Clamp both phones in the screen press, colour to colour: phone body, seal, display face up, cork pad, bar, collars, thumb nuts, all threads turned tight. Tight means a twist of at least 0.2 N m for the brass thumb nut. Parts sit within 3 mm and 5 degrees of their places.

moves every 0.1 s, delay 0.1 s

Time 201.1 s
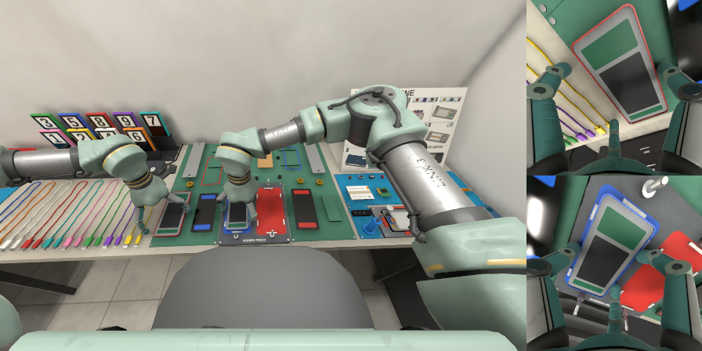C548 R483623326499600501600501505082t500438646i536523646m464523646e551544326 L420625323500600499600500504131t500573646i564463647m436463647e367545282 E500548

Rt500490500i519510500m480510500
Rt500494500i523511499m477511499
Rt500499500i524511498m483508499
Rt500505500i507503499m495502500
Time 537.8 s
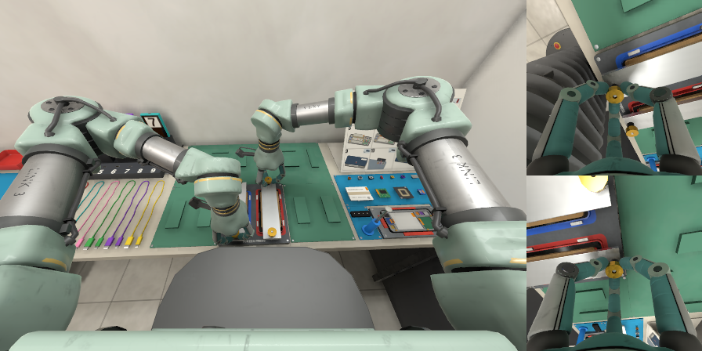C548 R510621348501600500576499565019t500482646i515508645m485509645e572543321 L486621299501600500500500600019t500518646i515491646m485491645e420545317 E500548

R501498499501574500500t500516492i482490489m518489489 L501498499501573500500t500491496i489508494m509506495
R501498499501574500500t500514493i484492491m516491491 L500498499501573500500
R501498499500574500500t500515492i482491489m517490489 L500498499501573500500t500489495i486510492m512508494
R501498499500575500500t500510495i489494494m511493494e503517501 L500498499500574501500t500487494i484511490m514509492
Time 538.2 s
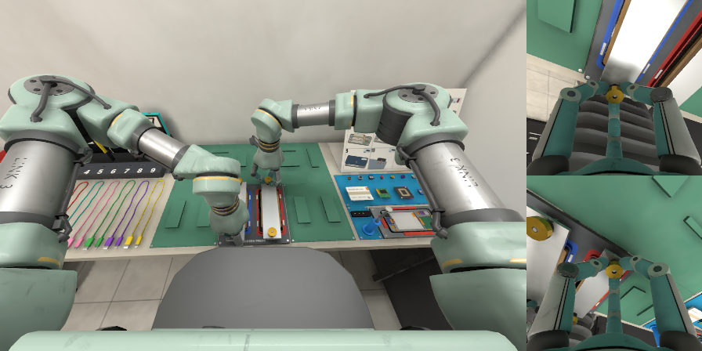C548 R503618350501600500599499489019t500482646i515508645m485509645e567543324 L479618302501600501572499570020t500519646i515491646m485491645e416535319 E500548

R501498499500575500500 L501498499500574501500t500488495i486510492m512507494
R501498498501575500500t500512494i486492492m514491492 L501498499500574501500t500490496i489509494m510506495
R501498498501574500500t500515493i483491490m517489490 L501498499500574500500
R501498498501574500500t500517492i481489488m519488488 L501498499500573500500t500491496
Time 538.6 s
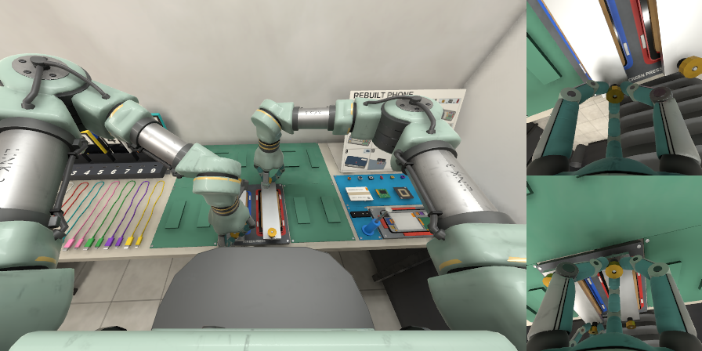C548 R510621348500600500560499420019t500482646i515508645m485509645e575551321 L485621299500600500600500496020t500518646i515491646m485491645e426530316 E500548

R501498498500574500500 L500498499500573500500i488509493e511478495
R501498498500575500500 L501498499500573500500t500489495i487509492m511508494
R501498498500575500500t500516492 L501498499500574500500t500491496i489508494m509506495
R501498498500575500500i482490489m518490489 L501498499500574500500
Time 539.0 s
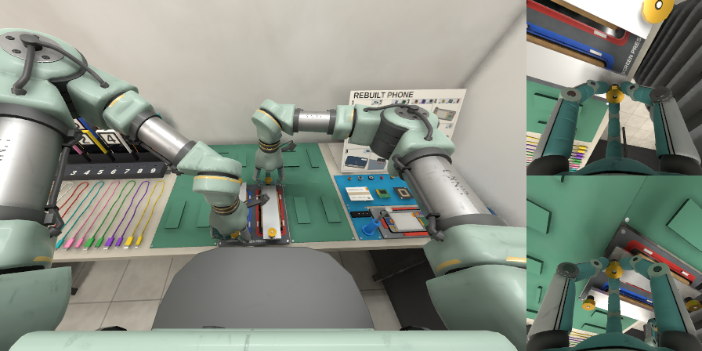C548 R503617349500600500484500401019t500482646i515508645m485508645e568552323 L479617300500600500567499426019t500519646i515491646m485491645e422519315 E500548

R500498498500574500500 L501498499500574500500t500492497i491508495m508505496
R500498498500574500500 L501498499501573500500t500490496i489508494m510506495e515482495
R500498498500574500500t500515493i483490490 L501498499501573500500t500492496i491507495m508505496
R500498498500574500500t500512494i486492492m514491492 L501498499501574500500
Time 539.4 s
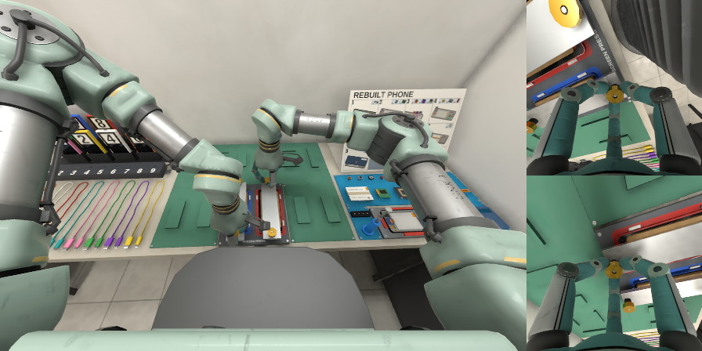C548 R503617349500600500417500444019t500482646i515508645m485509645e568557323 L479617300500600500493500400020t500519646i515491646m485491645e426513313 E500548

R500498499500574500500t500510495i488493493m512492493 L501498499500574501500i492507495
R500498499500575500500t500512494i486492492m514491492 L500498499500574501500
R500498499500575500500t500510495i488493493m512492493 L500499499500573501500t500490496i490508495m509505495
R500498499501571500500i489493494m512493494 L500498498500570500500i490508494e514485494
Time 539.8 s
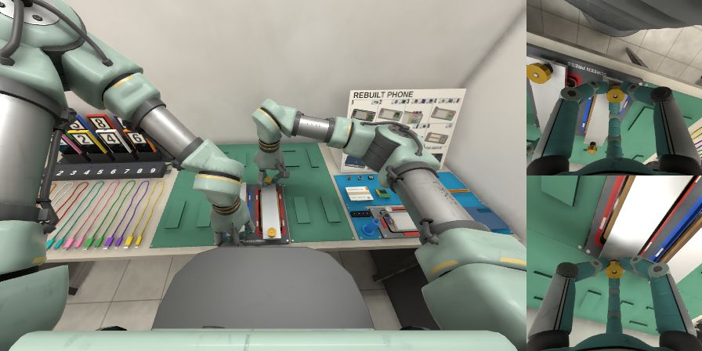C548 R510621348500600500403500524019t500482646i515509645m485509645e575567321 L486621299500600500422500438020t500519646i516492646m485492645e438512312 E500548

R500498499501552500500t500512494i486492492m514491492 L500498499500551500500t500488495i487509493m511507494
Rt500510495i488493493m512492493 L500498499t500487494i485510491m512508493
L500498499500511500500t500490495i489507494m508506495
R500498499500503500500 Lt500489495i488508493m510507494
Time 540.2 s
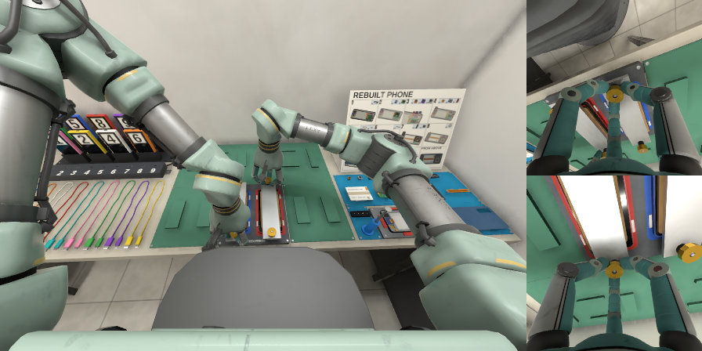C548 R510621348500600500430500571019t500482646i516508645m485509645e574570320 L486621299500600500401500487019t500519646i516492646m485492645e441509311 E500548

Lt500488494i486509492m511508493
Lt500486494i484511491m513509492
Rt500506498i493496497m506496497 Lt500493497i492506496m507505496
Rt500501500i499500500m501500500 Lt500501500i500500501m500500501
Rt500498500i501501500m499501500 Lt500502500i501499500m499499500
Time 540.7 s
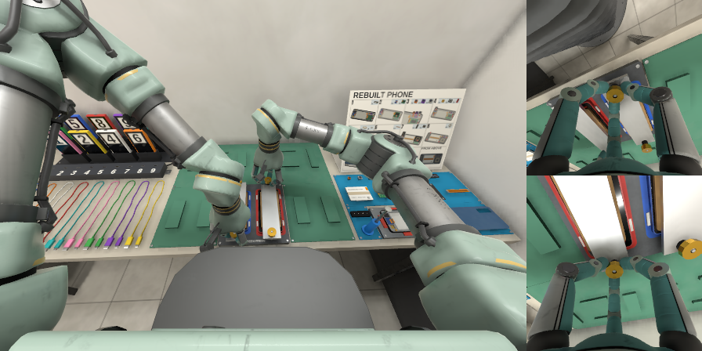C548 R510621348500600500431500572020t500481646i516509645m484509646e574570320 L486621299500600500401500488020t500519646i516492646m485491645e441509311 E500548

Rt500497500i502501500m498501500 Lt500503500i502499500m497499500
Rt500497499i503502499m497501499 L500499499t500503499i503498499m497498499
Rm498501500 Lt500503500m497498500
Rt500498500i502501500m497501500 Li503498500m498499500
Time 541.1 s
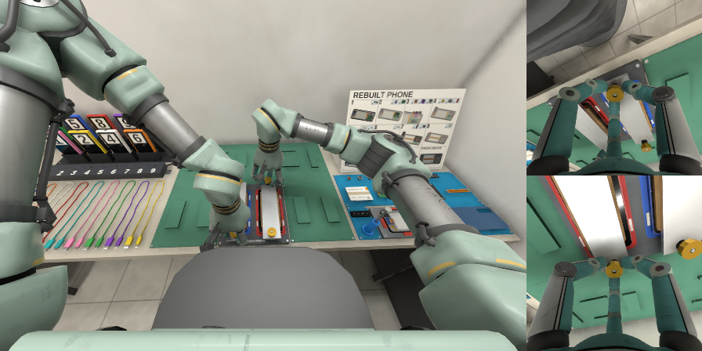C548 R510621348500600500430500572026t500478646i518510645m482510645e574570321 L486621300500600500401500488027t500523646i519490646m483490645e441509311 E500548

Rt500498501i502501501m497502501 Lm498499501
R500499499500488500500t500498501i502501502 L500499498500488500500t500501500i502498500m497499501
R500499499500466500500t500498501 L500499498501467500500m497498501
R500498499500445500500i502501501 L500499499501446500500i501499500
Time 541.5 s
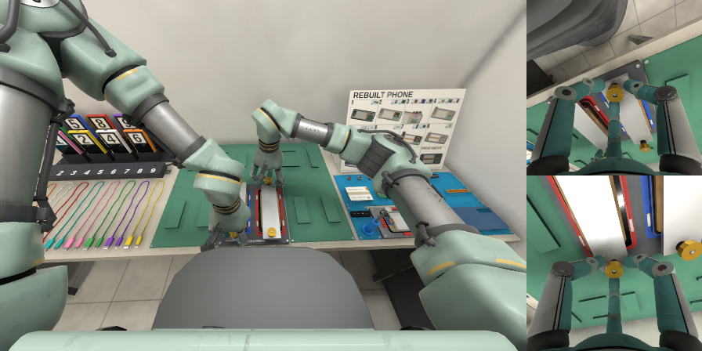C548 R510621348500600500423500564032t500476646i521512646m479512646e574569321 L486621300500600500403500477033t500525646i521488646m479488646e440510311 E500548

R500498499500432500500i501501500m499500500e501485502 L500500499501433500500
R500498499500427500500 L500499499500428499500
R500499499500426500500 L500499499500427499500
R500499499500426500500 L500499499500427499500e485517505
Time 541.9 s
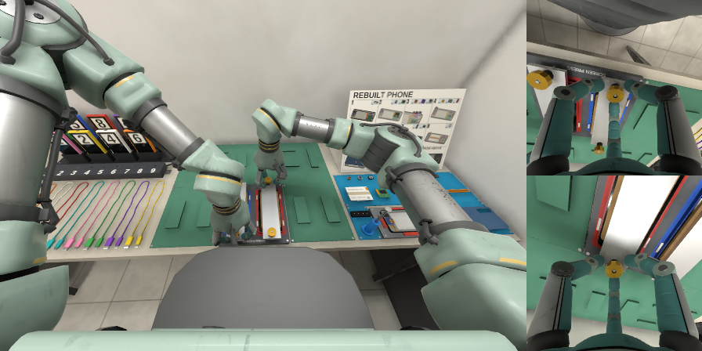C548 R510621348500600500400500493034t500475647i522513646m478512646e575564321 L486621300500600500445500417034t500525646i522487646m479487646e436515313 E500548

R500499499500426500500 L500499499500427500500
R500498499500425500500 L500499499500426500500
R500498499500425500500 L500499498501426500500
R500498499500425500500 L500499499501426500500
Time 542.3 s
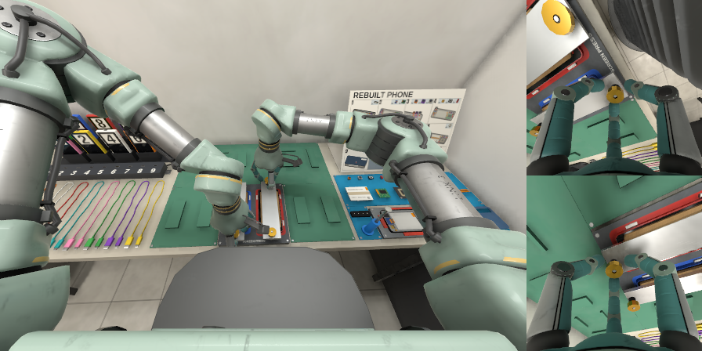C548 R510621348500600500437500422034t500475647i522513646m478512646e575558322 L486621300500600500522500402034t500525646i522487646m478487646e432520314 E500548

R500498499501426500500 L500499498501427500500
R500499499501426500500 L500499499500427499500
R500499499500426500500 L500499499500427499500e487520503
R500499499500425500500 L500499499500427499500
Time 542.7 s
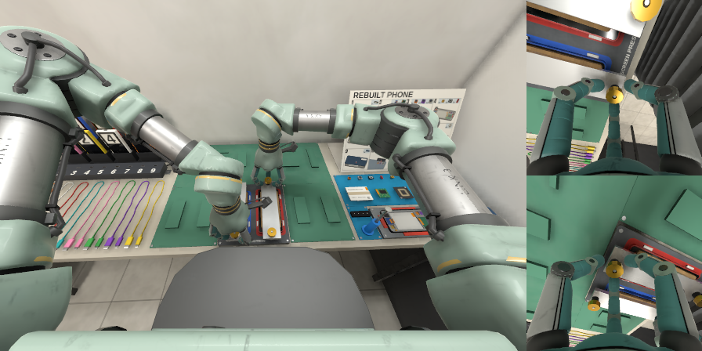C548 R510621348500600500514500401034t500475647i522513646m478512646e575552322 L486621299500600500585500448034t500525646i522487646m478487646e427527316 E500548

R500498499500425500500 L500499499501427500500
R501498499500426500500 L501499498500426500500
R501498499500426500500 L501499498500426500500
R501499499500426500500 L501499499500426500500
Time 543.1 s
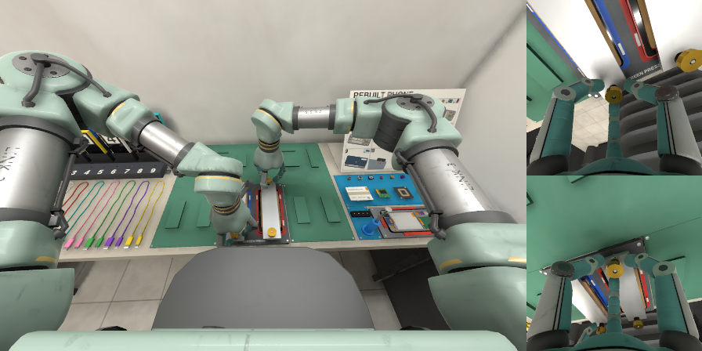C548 R510621348500600500582500442034t500475647i522513646m478512646e574548322 L486621299500600500597500526034t500525646i522487646m478487646e424534317 E500548

R500499499500425500500 L500499499501427500500
R500499499500425500500 L500499499501427500500e491522502
R500498499501425500500 L500499499501427500500
R500498499500426500500 L500499499500427499500
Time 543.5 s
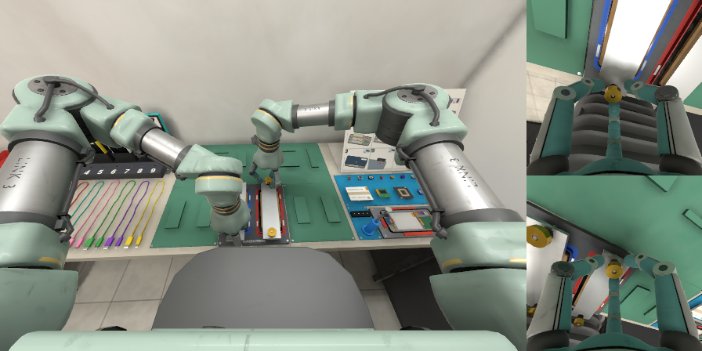C548 R510621348500600500598500521034t500475647i522513646m478512646e573544321 L486621299500600501548500588034t500525646i522487646m478487646e422541317 E500548

R500498499500426500500 L500499499500427499500
R500499499500426500500 L500499499500426499500e494524499
R500499499500426500500 L500499499500426500500
R501499499500425500500 L501499499500426500500
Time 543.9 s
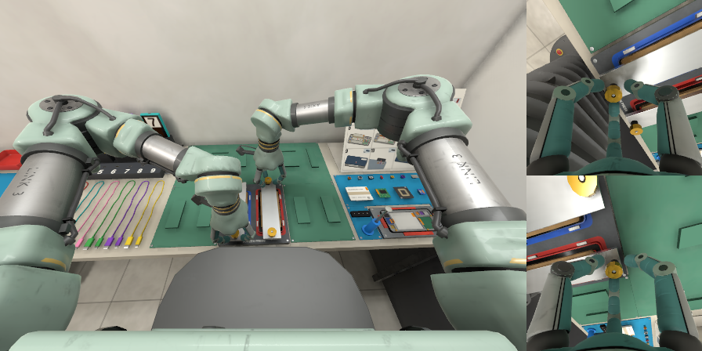C548 R510621348500600500552500585034t500475647i522513646m478512646e572541321 L486621299500600501470500595034t500525646i522487646m478487646e420549317 E500548

R501498499500425500500 L501498499500427500500
R501498499500425500500 L501499499500427500500
R501499499500426500500 L500499499500427499500
R500499499500438500500 L500499499500439499500
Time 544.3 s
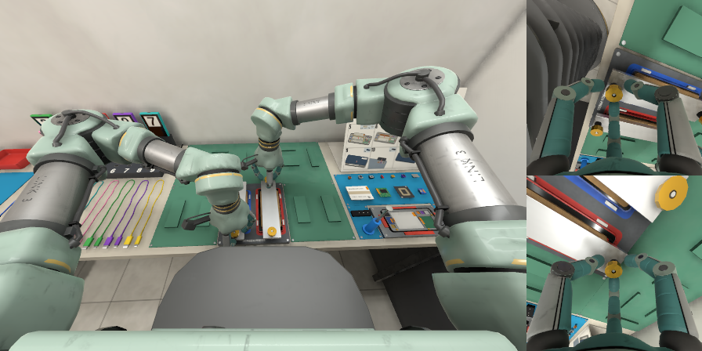C548 R503617351500600500473500596034t500475647i522513646m478512646e564535324 L479617302500600500410500544034t500525646i522487646m478487646e412554320 E500548

R500499498500460500500 L500499499500460500500
hold
L501499499
R501499499500498500500
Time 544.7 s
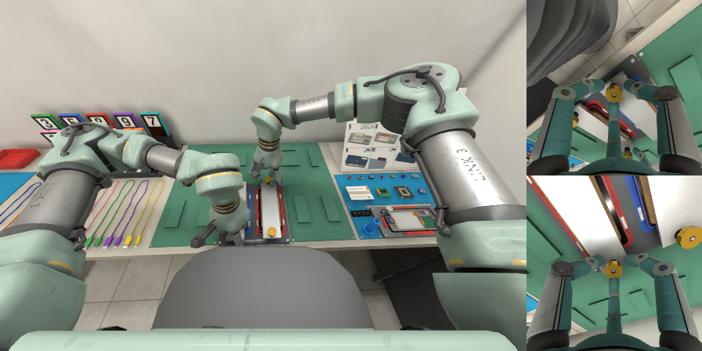C548 R503617351500600500441500581034t500475647i522513646m478512646e564535324 L479618302500600500401500510034t500525646i522487646m478487646e412558319 E500548

hold
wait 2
Rt500505500i497498500m503499500 Lt500497500i497502500m502502500
Ri496498500m504498500 Lt500496500i496502500m503502500
Rt500506500 Lt500496500i496502500
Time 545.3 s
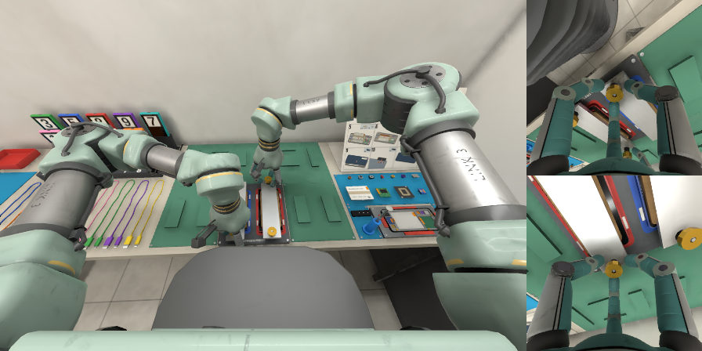C548 R503617351500600500441500581031t500477647i521512646m479512646e564535324 L479617302500600500401500510031t500524646i521488646m479488646e412558320 E500548

Ri496498500m504498500 Lt500496500i496502500m503502500
Rt500502499i499500500m501500500 Lt500496500i497502500m503502500
Rt500506497i494496497m506497497 Lt500501500m503502500
Rt500511495i489493494m511493494 Lt500492497i490506495m509505496
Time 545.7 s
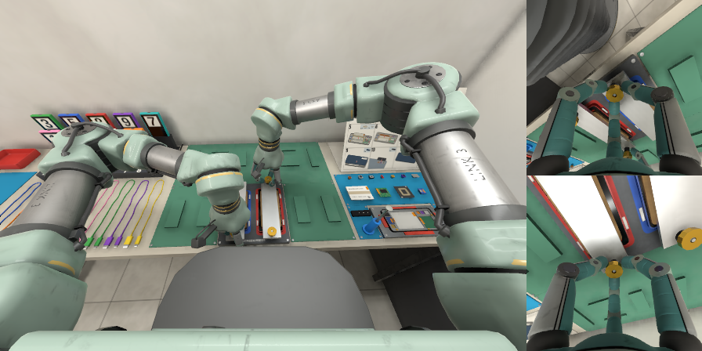C548 R503617351500600500441500581024t500480647i517510646m483510646e564535324 L479617302500600500401500511024t500520647i517490647m483490646e412558320 E500548

Rt500508497i492495496m507495496 Lt500484492i480512488m518510489
R500498500500504500500t500510496i490494495m510494495 L501499499501503500500i482510489m515509491
R500498500500523500500t500512494i488493493m512493493 L501499499501522500500t500488494i485508491m512507493
R500498500501545500500t500513494i487493493m513492493 L501498498501544500500t500489495i486508492m511506494
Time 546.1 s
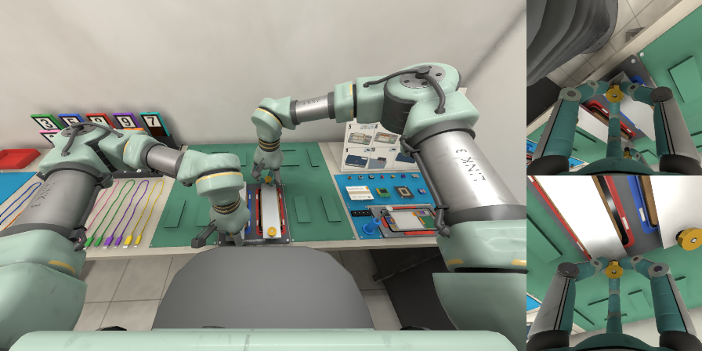C548 R503618351500600500442500582020t500482646i516508645m485509645e564535324 L479618302500600500401500512019t500519646i515491646m485492645e412558320 E500548

R501498500501563500500t500514493i485493492m514491492 L501498498500562500500e500475501
R501498500501571500500t500516492i483492490m516490490e503510502 L501498499500570500500t500488495i487510492m513505494
R501498500500574500500 L501498499500573500500m514504493
R501498500501575501500m516489490 L501499499500573500500t500489495i488510493m513504494
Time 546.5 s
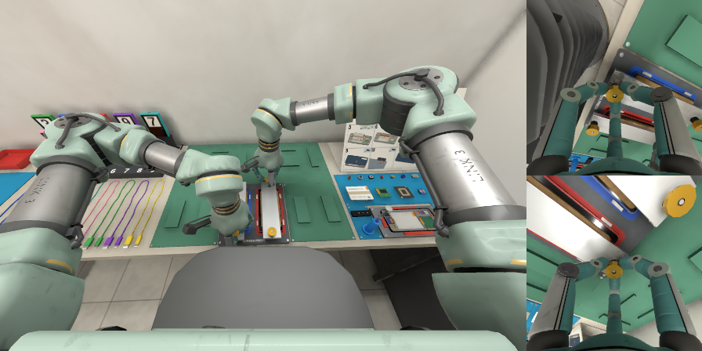C548 R503618351500600500503500600019t500482646i515508645m485509645e564537324 L479618302500600501428500569019t500519646i514490646m485493645e413550320 E500548

R501498500501575501500i483493491 L501498498501573501500m512504494
R501498499501575500500 L501498498501573501500t500488494i486511491m514505493
R501498499500574500500 L500498498501574501500t500489495i487511492m512504494
R501498499500574500500 L500499499500574500500i487510492e503474498
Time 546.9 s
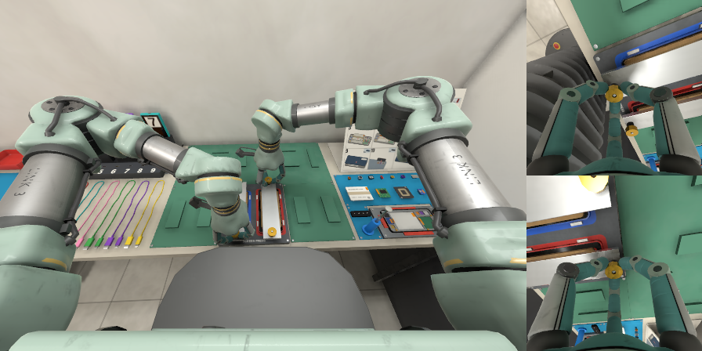C548 R510621348500600500576500566019t500482646i515508645m485509645e573543321 L486621299500600501500499600019t500519646i515490646m485493645e421545318 E500548

R501498499500574500500 L500498499500574500500t500488494i485511491m514505493
R501498499501575500500 L500498499500573500500t500486493i483513489m516507491
R501498499501575500500 L500498499500573501500m517507491
R501498499501575500500 L500499499501573501500t500491496i488510493m511503495
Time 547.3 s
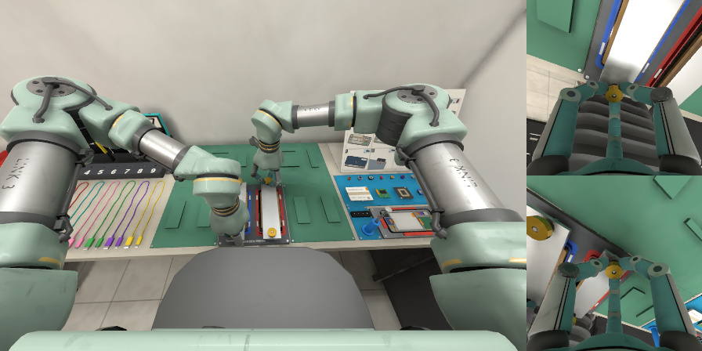C548 R510621348500600500600500490019t500482646i515508645m485509645e573546321 L486621299501600501572499569019t500518646i515490646m485492645e423537317 E500548

R501498498500574500500e502517501 L500498499501573501500
R501498498500574500500 L500498499500573500500
R501498498500574500500 L500498499500574500500e510477495
R501498498500575500500 L500499499500574500500
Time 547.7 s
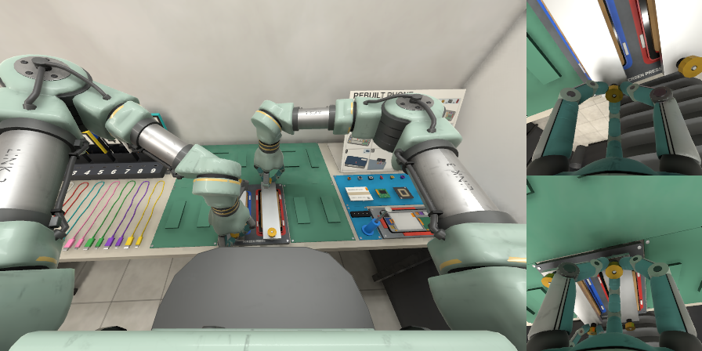C548 R510621348500600500561500421019t500483646i515508645m485509645e574551322 L486621299501600500600499496019t500518646i515490646m485492645e426530316 E500548

R500498498500575500500 L500498499501574500500
R500498498500575500500 L501498499501573501500t500489495i486512491m514505493
R500498498500574500500 L501498500500573501500t500490496i488511493m511504495
R500498498500574500500 L501499500500573501500e513480496
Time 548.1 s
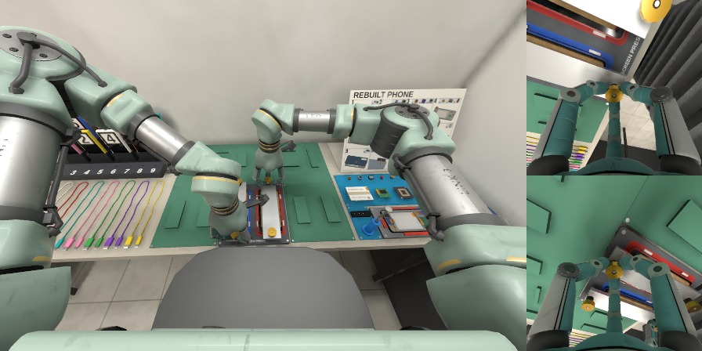C548 R510621348500600500483500401019t500483646i515508645m485509645e575555322 L485621299501600500566500425019t500518646i515490646m485492645e429523315 E500548

R500498498500574500500i483493491m515488490 L501499500500574500500
R500498499500574500500 L501499499500574500500t500489494i487511491m513504493
R500498499500574500500 L501499499500574500500t500487493i486512490m515505492
R499498499500574500500 L501498499501573500500t500486493i484513489m517506491
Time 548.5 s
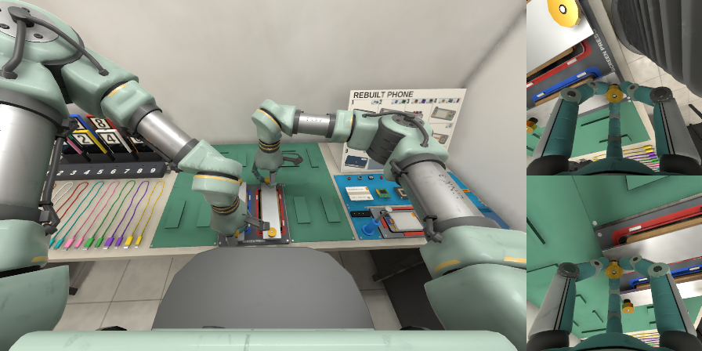C548 R510621348500600500417500444019t500483646i515508645m485509645e575560321 L485621299500600500491500400019t500518646i515491646m485492645e433517313 E500548

R499498499501575500500 L501498499501573500500t500485493i483514489m518506491e516482494
R499498500501575500500 L501498499501573500500t500484492i481515487m519507489
R500498500501575500500 L501498499500574501500
R500498500500570500500 L502498499500570501500t500486493i484513489m517506491
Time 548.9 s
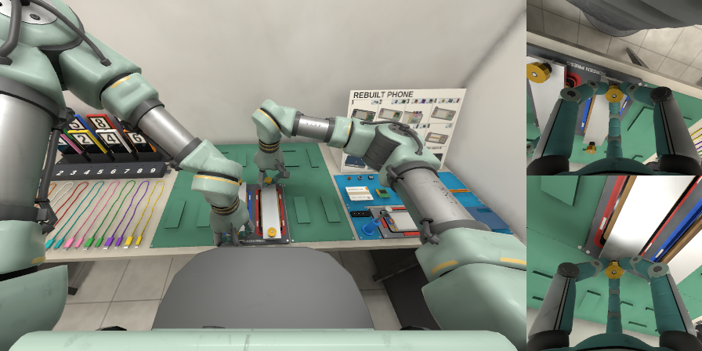C548 R510621348500600500403500523019t500483646i515508645m485509645e575566321 L486621299500600500422501437019t500518645i515491645m485492645e438511311 E500548

R500498500500552500500 L501498499500551501500t500485492i482514487m518506490
L501498499500529500500t500484492i481515487m519507490
Lm519507489
hold
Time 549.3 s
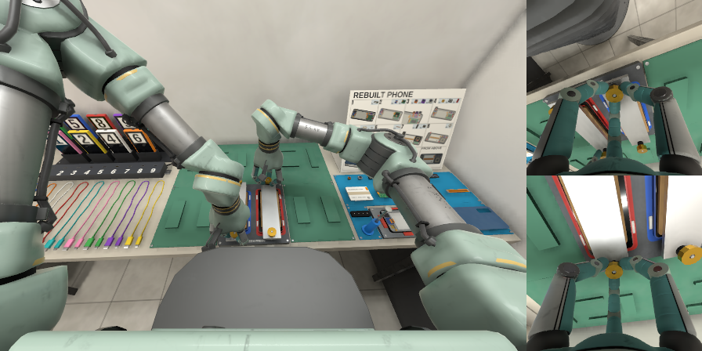C548 R510621348500600500429501570019t500482646i515508645m485509645e574569321 L486621300500600500401500486019t500518646i515491645m486492644e441509310 E500548

hold
Lt500486493i483513489m516505492
Rt500508496i491497496m508494496 Lt500493497i491507495m508502496
Rt500499500i499500500m501500500 Lt500499500i499500500m501500500
Rt500499500i501501500m499501500 Lt500501500i501499500m499499500
Rt500498500i502501500m498501500 Lt500502500i502499500m498499500
Rt500497500i503502500m497502500 Lt500503499i503499499m497498499
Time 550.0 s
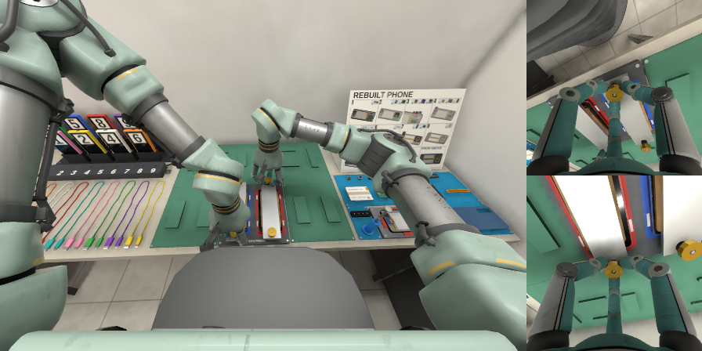C548 R510621348500600500429500571023t500480646i517509645m483510645e574569321 L486621300500600500401500487023t500521646i517490646m484492645e441509310 E500548

hold
Rm499501500 Lm498499500
Rt500498500i501501500m498501500 Lt500501500i502498500m498498501
Rt500498500i502502501m498501501 Lt500502501i502498501m497498502
Rt500498500 Li502498501m497498502
R500498499500488500500i502501501m498501501 L500500498501488500500m498498501
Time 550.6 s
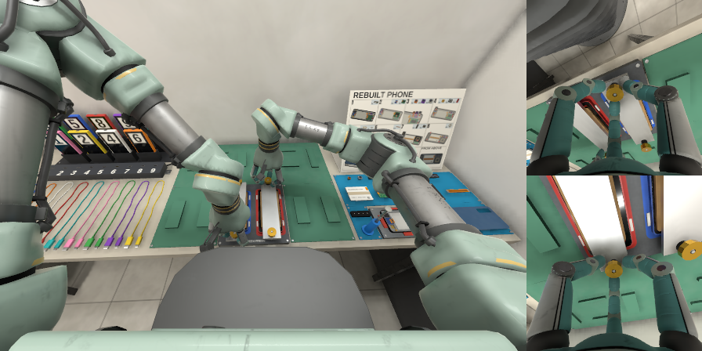C548 R510621348500600500429500571031t500476646i520511646m480512646e574569321 L486621300500600500401500487031t500524646i520488646m480489646e441509310 E500548

R500498499500466500500t500499500 L500500498501467500500
R500498499500445500500i501501500 L500499498500446500500m499499500e490512505
R500498499500433500500 L500499499500433500500
R500499499500428500500 L500499499500428500500
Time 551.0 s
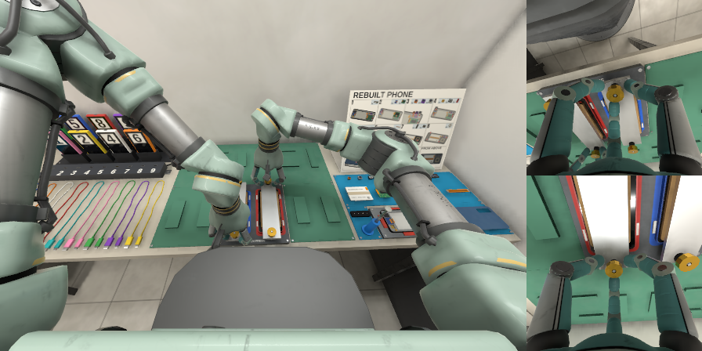C548 R510621348500600500409500540034t500475646i521512646m479512646e574565321 L486621299500600501412500453034t500525646i521487646m478488646e439512312 E500548

R500499499500427500500e501486501 L500499499500427499500
R500499499500426500500 L500499498500427499500
R500498499500426500500 L500499499500427499500
R500498499500426500500 L500499498500427500500
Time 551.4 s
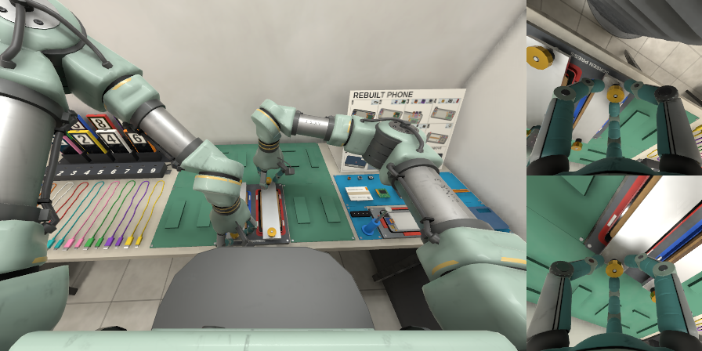C548 R510621348500600500407500462034t500475646i522513646m479512646e575560322 L486621299500600500472500404034t500525646i521487646m478487646e434517314 E500548

R500498499500426500500 L500499499500427500500e488518505
R501499499500426500500 L500499499500426500500
R501499499500426500500 L501499499500426500500
R501499499500426500500 L500499499501426500500
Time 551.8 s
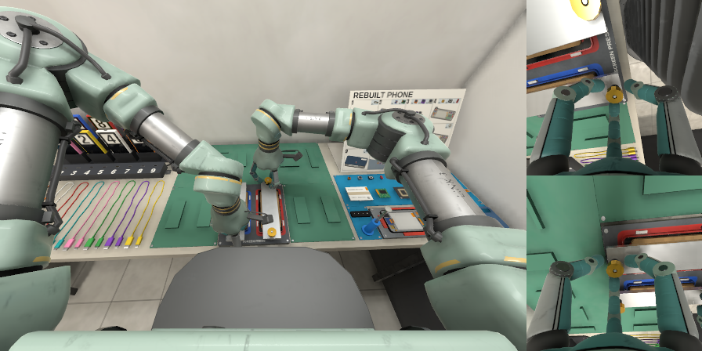C548 R510621348500600500464500407034t500475646i522513646m479512646e575555322 L486621299500600500550500413034t500525646i521487646m478487646e430523315 E500548

R500498498500425500500 L500499498501427500500
R500498499500425500500 L500499498501427499500
R500498498500426500500 L501499498500427499500e488521503
R500499499501426500500 L500499499500427499500
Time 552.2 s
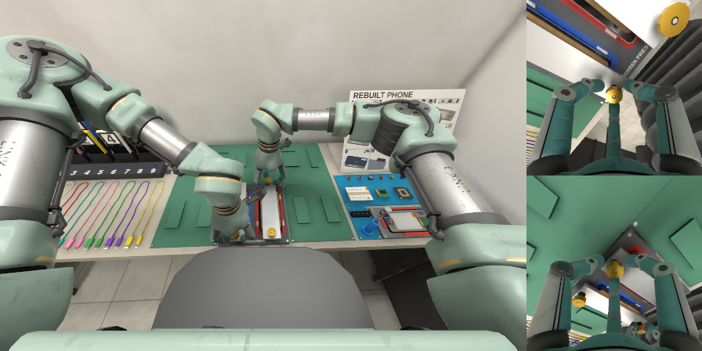C548 R510621348500600500544500410034t500475646i522513646m479512646e574550322 L486621299500600501597500476034t500525646i521487646m478487646e426531316 E500548

R500499499501426500500 L500499499500427500500
R501499499500426500500 L500499499500426500500
R501498499500426500500 L501499499500426500500
R500498499500426500500 L501499499500426500500
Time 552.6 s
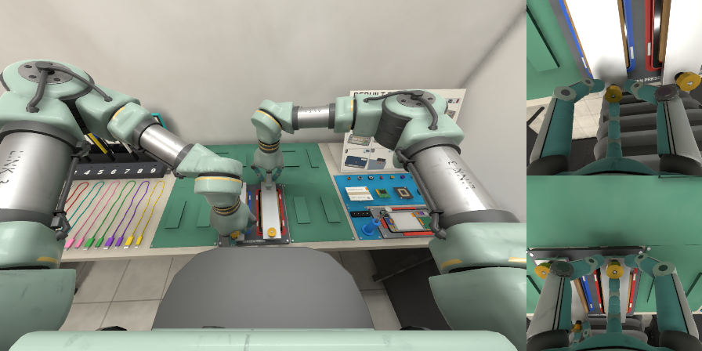C548 R510621348500600501595500470034t500475646i522513646m479512646e573546321 L486621299500600500585500553034t500525646i521487646m478487646e423538317 E500548

R500498499500426500500 L501499499500427500500e494523501
R500499499500426500500 L500499499500427500500
R500499499500426500500 L500499498501427500500
R501498499501426500500 L500499498501427500500
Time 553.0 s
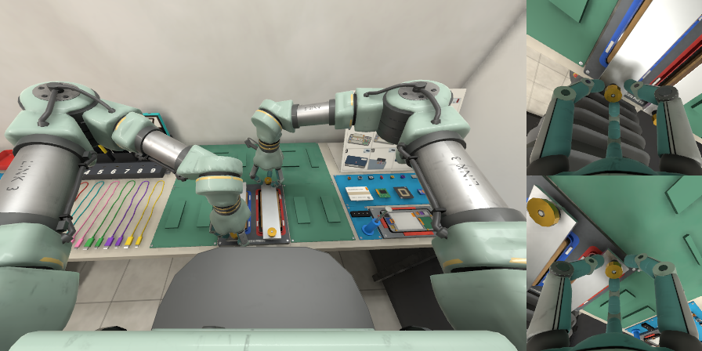C548 R510621348500600500587500548034t500475646i522513646m479512646e572542321 L486621299500600500520500598034t500525646i521487646m478487646e421545318 E500548

R500498499501425500500 L501499499501427499500
R501498499501425500500 L500499499500427499500
R500499499500425499500 L500499499500426499500e495524499
R501499499500426499500 L500499499500426500500
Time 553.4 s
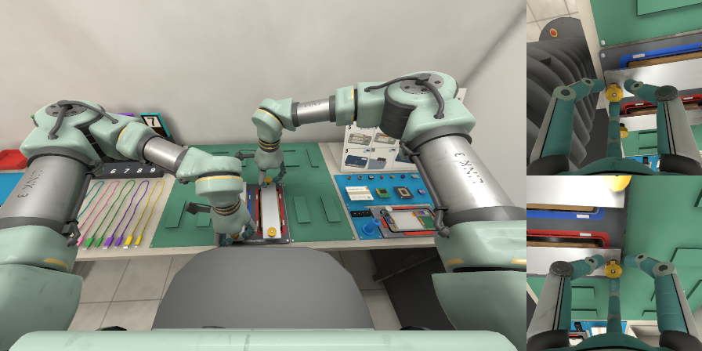C548 R503618351499600501524499597034t500475646i522513646m479512646e565537324 L479618302500600501443500582034t500525646i521487646m478487646e412551320 E500548

R500499499500426499500 L501499499500426500500
R501499499501438500500 L501499499500439500500
R500499499501460500500 L501499499500460500500
R501499499500481500500
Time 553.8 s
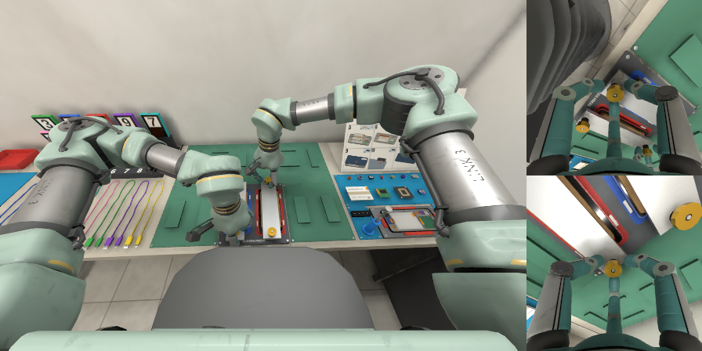C548 R503618351500600501450499587034t500475646i522513646m479512646e564535324 L479618302500600500402500520034t500525646i521487646m478487646e412558320 E500548

hold
hold
hold
Rt500504500i497498500m503498500 Lt500496500i497502500m503502500
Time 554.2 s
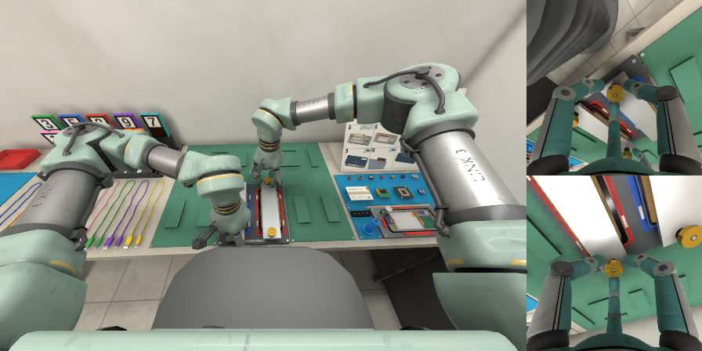C548 R503618351500600500442500581034t500475646i522513646m479512646e564535324 L479618302500600500401500510034t500525646i521487646m478487646e412558320 E500548

Rt500505500i496497500m504498500 Lm504502500
Rm504498500 Lt500495500i497502500
Rt500505500i496498500m504498500 Lt500496500i496502500m504502500
Rt500503499i497498499m503498499 Lt500499500i500501500m501500500
Rt500510496i488493494m512493494 Lt500494497i493505496m508505496
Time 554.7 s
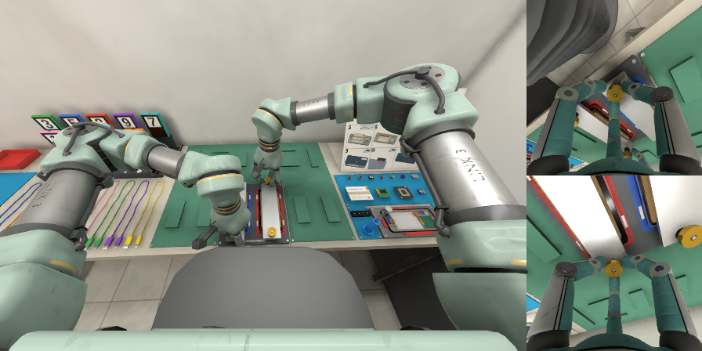C548 R503618351500600500442500581024t500480647i517510647m483510646e564535324 L479618302500600500401500510025t500520647i517490646m482490646e412558320 E500548

R500499499t500516492i481489488m519489488 Lt500487493i485509491m516509491
Rt500515492i482490489m516490490 Lt500485493i483510490m517510490
R500498499501503500500t500511495i488492493m510494494 L500498499500504500500t500484492i482510490m517511489
R501498499501522500500i489492494 L500498498501523500500t500483491i481511488m518512488
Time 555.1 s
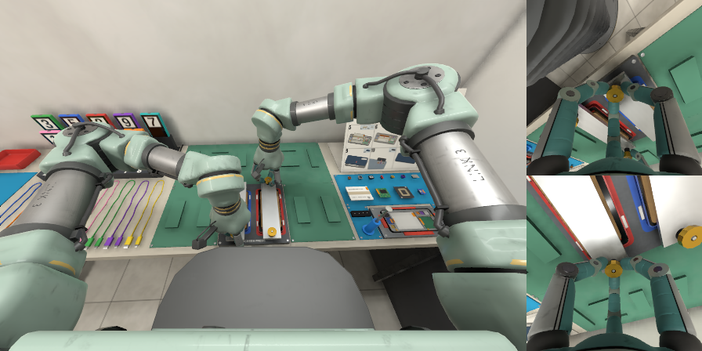C548 R503618351500600500442500581019t500481646i515510645m486508645e564535324 L479618302500600500401500510019t500519646i515492644m486491645e412558320 E500548

R501498499501544500500t500511495m511493494 L500498498501544500500t500486493i486508492m513510492
R501498499500563500500 L500498498501562500500t500487494i487509492m514509492
R501498499500571500500 L500498498500570500500
R501498498500574500500e502511502 L500498498500573500500i487510492
